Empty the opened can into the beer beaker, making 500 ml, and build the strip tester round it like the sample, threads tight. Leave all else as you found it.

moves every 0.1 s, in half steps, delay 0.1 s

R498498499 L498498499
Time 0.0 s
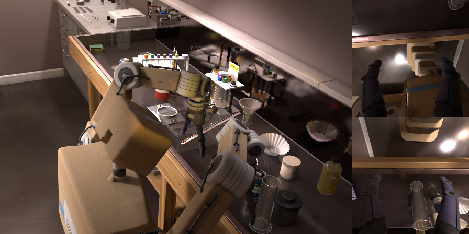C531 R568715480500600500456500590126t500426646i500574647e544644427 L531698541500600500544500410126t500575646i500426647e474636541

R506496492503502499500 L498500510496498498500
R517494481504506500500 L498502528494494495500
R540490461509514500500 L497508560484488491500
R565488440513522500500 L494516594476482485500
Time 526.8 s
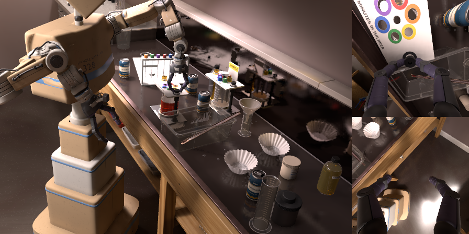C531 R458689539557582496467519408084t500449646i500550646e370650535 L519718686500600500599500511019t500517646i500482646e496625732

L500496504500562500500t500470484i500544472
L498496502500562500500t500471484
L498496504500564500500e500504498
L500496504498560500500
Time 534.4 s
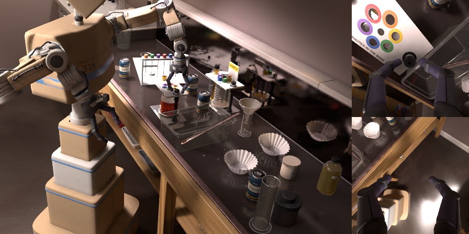C531 R458690539557582496467519408084t500449646i500550646e370650535 L519718686500600500595500469039t500528646i500472647e499630734

L498498504t500495500i500505500
hold
Lt500495500i500505500
Lt500495500i500505500
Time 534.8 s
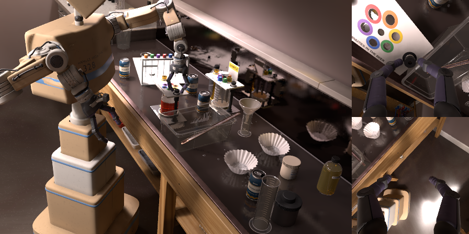C531 R458690539557582496467518408084t500449646i500550646e370650535 L519718686500600500595500469031t500524646i500476647e499630734

Lt500495500i500505500
Lt500495500i500505500
Lt500495500i500501500
Lt500497499i500505498
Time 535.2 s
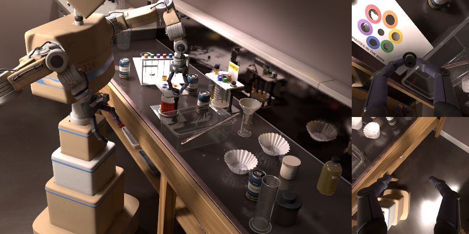C531 R458690539557582496467519408084t500449646i500550646e370650535 L519718686500600500595500468023t500519646i500480647e499630734

L498498504t500493497i500513495
Lt500488495i500520492
hold
Lt500487495i500519493
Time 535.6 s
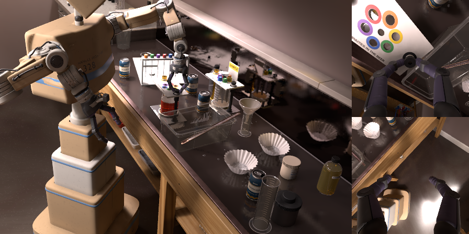C531 R458690539557582496467518408084t500449646i500550646e370650535 L519718687500600500595500468020t500518646i500482646e499630734

hold
hold
Lt500479490i500529486
Lt500470484i500541475
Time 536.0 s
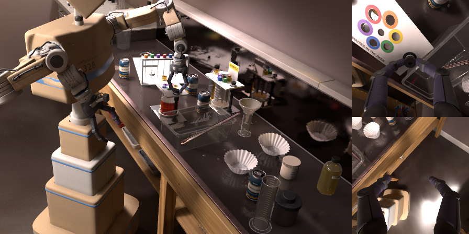C531 R458690539557582496467518408084t500449646i500550646e370650535 L519718687500600500595500468020t500518646i500482646e499630734

Lt500470483i500542474
hold
L498496502498506500500
L498496502498512500500
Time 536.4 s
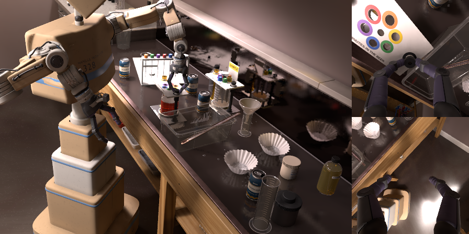C531 R458690539557582496467518408084t500449646i500550646e370650535 L519718687500600500595500468018t500517645i500482646e499630734

L498496504500514500500
L498496504500514500500
L498496504500510500500
hold
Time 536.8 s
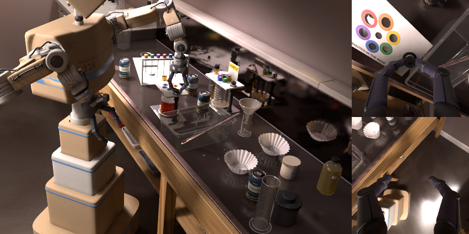C531 R458690539557582496467519408084t500449646i500550646e370650535 L519718686500600500591500458018t500517645i500482646e499630734

hold
L498496504500514500500
L498496504500524500500e497492494
L498496502500520500500
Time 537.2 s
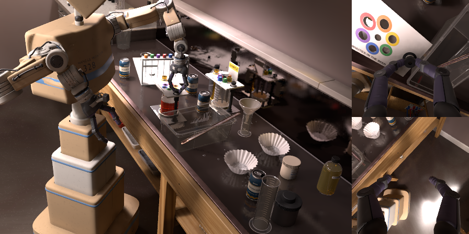C531 R458690539557582496467518408084t500449646i500550646e370650535 L519718687500600500588500452017t500517645i500483646e499630734

hold
hold
L498496504498514498500
L498496504498526498500
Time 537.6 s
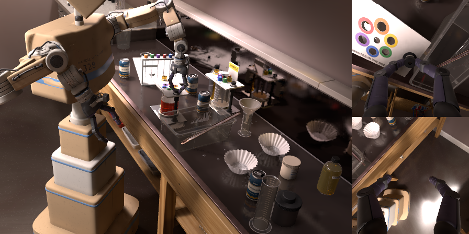C531 R458689539557582496467518408084t500449646i500550646e370650535 L519718686500600500584500446017t500516645i500483646e498629733

L498496504500520500500
hold
hold
hold
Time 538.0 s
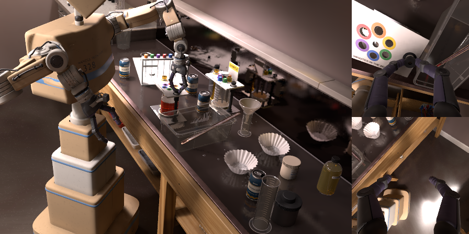C531 R458690539557582496467519408084t500449646i500550646e370650535 L519718687500600500578500438017t500516645i500483646e498628734

hold
L496496503
L496494503
hold
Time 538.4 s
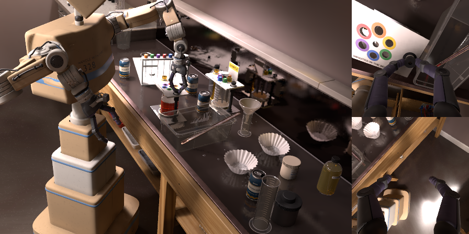C531 R458690539557582496467518408084t500449646i500550646e370650535 L519718687500600500578500438017t500517645i500483646e498628734

hold
L496494501500512500500
L496496501500520500500
L496496503498516500500
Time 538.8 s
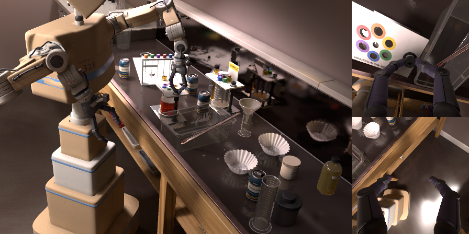C531 R458690539557582496467518408084t500449646i500550646e370650535 L519718686500600500575500434017t500517645i500483646e498628734

hold
L498496504500504500500
hold
hold
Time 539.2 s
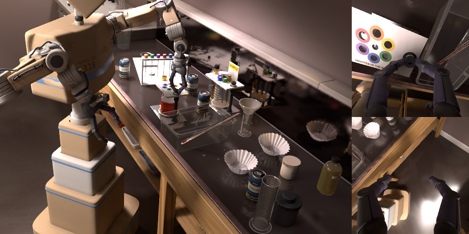C531 R458690539557582496467518408084t500449646i500550646e370650535 L519718686500600500573500431017t500517645i500483646e498628734

L496496503500512500500
L496496503500520500500
L496496503500518500500
hold
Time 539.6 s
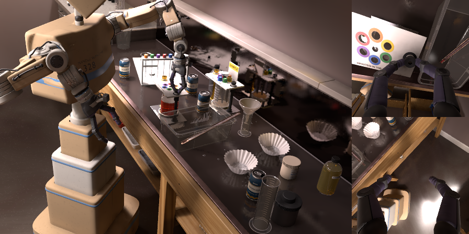C531 R458690539557582496467518408084t500449646i500550646e370650535 L519718686500600500567500426017t500517645i500483646e498628733

hold
L496496503500512500500
L496496503500520500500
L496496503500518500500
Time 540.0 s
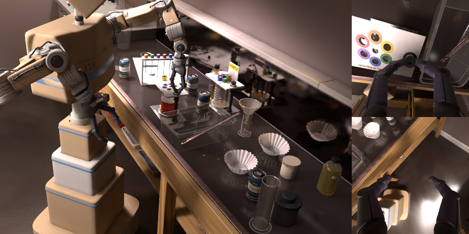C531 R458690539557582496467518408084t500449646i500550646e370650535 L519718686500600500563500422018t500517645i500483646e498627733

hold
hold
L498496504498514500500
L498496504498522500500
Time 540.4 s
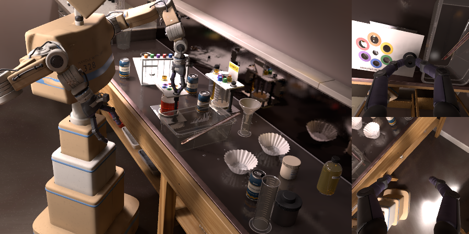C531 R458690539557582496467518408084t500449646i500550646e370650535 L519718686500600500559500419018t500517645i500483646e498627733

L496496503500518500500
hold
hold
hold
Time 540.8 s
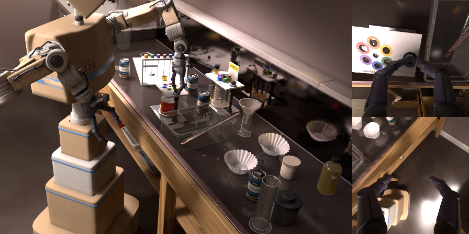C531 R458690539557582496467518408084t500449646i500550646e370650535 L519718686500600500553500415018t500517645i500483646e498627733

L498496504500514500500
L498496504500522500500
L496496503500518498500
hold
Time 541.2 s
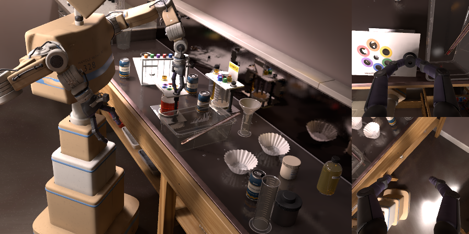C531 R458690539557582496467519408084t500449646i500550646e370650535 L519718686500600500546500411018t500517645i500483646e497627733

hold
L498496504498514500500
L498496504498522500500
L498496504500518500500
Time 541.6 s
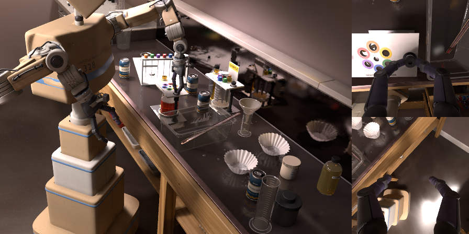C531 R458690539557582496467518408084t500449646i500550646e370650535 L519718686500600500541500409018t500517645i500483646e497626733

hold
hold
hold
hold
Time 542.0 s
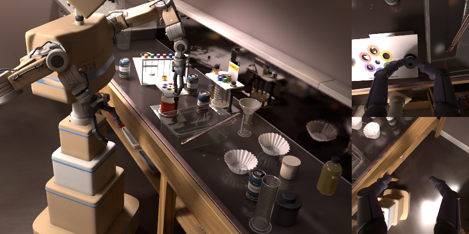C531 R458690539557582496467518408084t500449646i500550646e370650535 L520718687500600500536500407017t500517645i500483646e497626733

hold
hold
hold
Lt500477490i500532483
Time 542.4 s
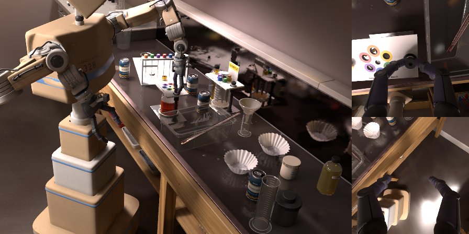C531 R458689539557582496467518408084t500449646i500550646e370650535 L520718687501600500536500407017t500517645i500483646e497626733

Lt500492497i500512496
Lt500501500i500499500
Lt500503500i500497500
Lt500504500i500496500
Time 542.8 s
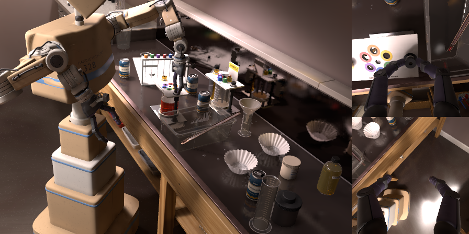C531 R458689539557582496467518408084t500449646i500550646e370650535 L519717687500600500536500407023t500520645i500481646e497626733

Lt500508500i500491500
Lt500509500i500491500
Lt500505500i500494500
hold
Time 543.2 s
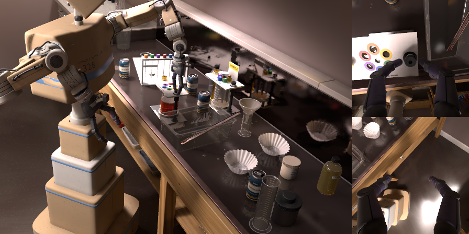C531 R458689539557582496467519408084t500449646i500550646e370650535 L519717686500600500535500406038t500528646i500473646e497626733

hold
L498498504500498500500
L498498504500488500500
L498498502500476500500
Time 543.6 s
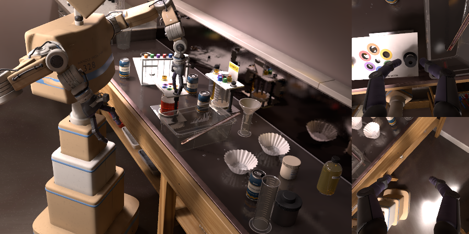C531 R458690539557582496467519408084t500449646i500550646e370650535 L519718687500600500539500408040t500528646i500472646e497626733

L498496502500468500500
L500496504500468500500
L500498504498470500500e500500498
L500498504498470500500
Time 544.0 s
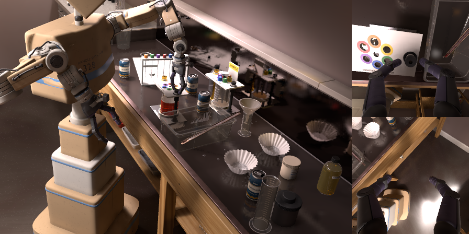C531 R458690539557582496467519408084t500449646i500550646e370650535 L519717686500600500559500419040t500528646i500472646e498627733

L498498504500482500500
L498498502
hold
hold
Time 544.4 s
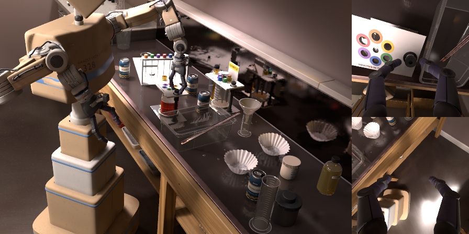C531 R458690539557582496467518408084t500449646i500550646e370650535 L519717686500600500565500424040t500528646i500472646e498627733

hold
hold
hold
L500498504
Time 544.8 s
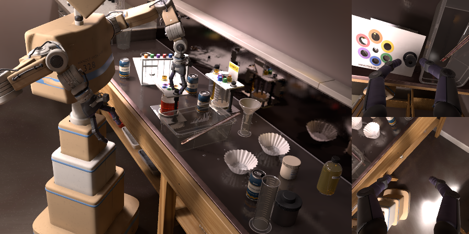C531 R458690539557582496467518408084t500449646i500550646e370650535 L519717686500600500565500424040t500528646i500472646e498627733

hold
hold
hold
Lt500496500i500504500
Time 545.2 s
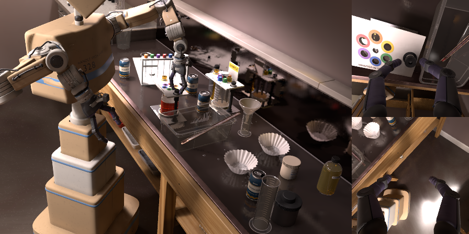C531 R458690539557582496467519408084t500449646i500550646e370650535 L519718687500600500565500424040t500528646i500472646e498627733

hold
Li500504500
Lt500496500i500504500
Li500504500
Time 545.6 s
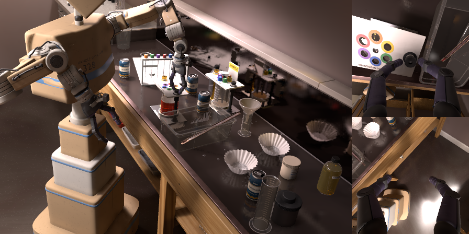C531 R458690539557582496467519408084t500449646i500550646e370650535 L519717687500600500565500424032t500524645i500476646e498627733

Lt500496500i500504500
Lt500496500i500504500
Li500504500
Lt500496500i500504500
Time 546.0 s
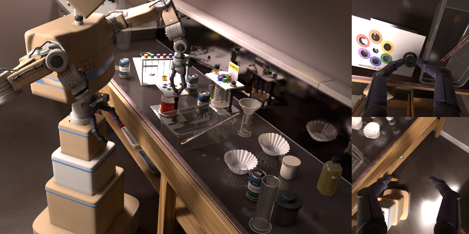C531 R458690539557582496467519408084t500449646i500550646e370650535 L519717686500600500565500424023t500520646i500480646e498627733

Lt500501500i500499500
Lt500496499i500507498
Lt500491497i500514495
Lt500487495i500519492
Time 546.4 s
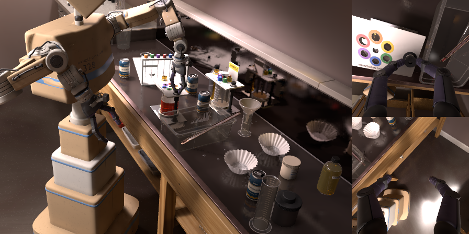C531 R458690539557582496467518408084t500449646i500550646e370650535 L519717687500600500565500424020t500519646i500482646e498627733

Li500518493
Lt500487495i500518493
hold
hold
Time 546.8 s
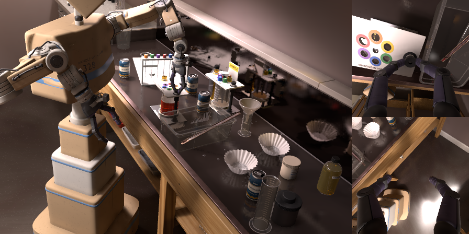C531 R458690539557582496467518408084t500449646i500550646e370650535 L519718686500600500565500424019t500518645i500483646e498627733

hold
Lt500480491i500529486
Lt500471485i500541475
L498498504t500470484i500541474
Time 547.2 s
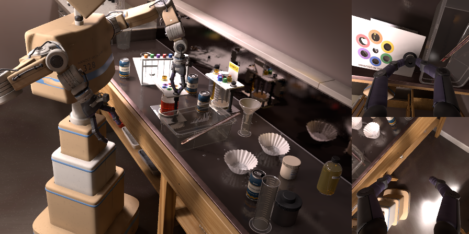C531 R458690539557582496467518408084t500449646i500550646e370650535 L519718687500600500565500424018t500517645i500483646e498627733

Li500541474
L498498504500506500500
L498498504500512500500
L498498504500516500500
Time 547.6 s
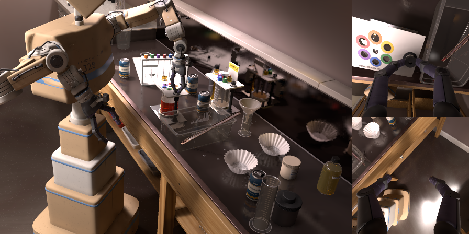C531 R458690539557582496467519408084t500449646i500550646e370650535 L519718686500600500563500422017t500517645i500484646e498627733

L498498504500516500500
hold
hold
hold
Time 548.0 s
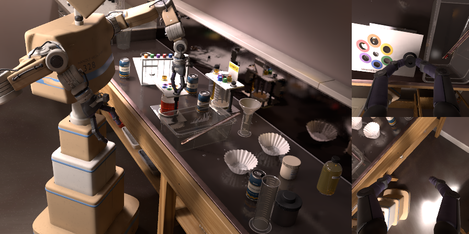C531 R458690539557582496467519408084t500449646i500550646e370650535 L519718686500600500557500418017t500517645i500483646e497626733

L498498504500512500500
L498498504500520500500
L498498504500516500500
L498498504498508500500
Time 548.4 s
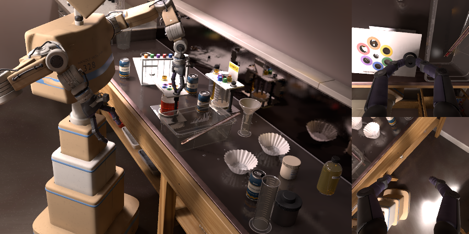C531 R458690539557582496467519408084t500449646i500550646e370650535 L519718687500600500550500414018t500517645i500483646e497626733

hold
hold
L498498502500512500500
L498498502500520500500
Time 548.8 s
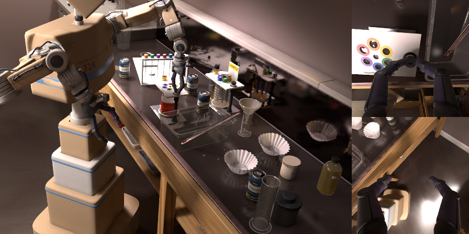C531 R458689539557582496467518408084t500449646i500550646e370650535 L519718687500600499549500413018t500517645i500483646e497626734

L498498504500518500500
hold
hold
L498498504500514500500
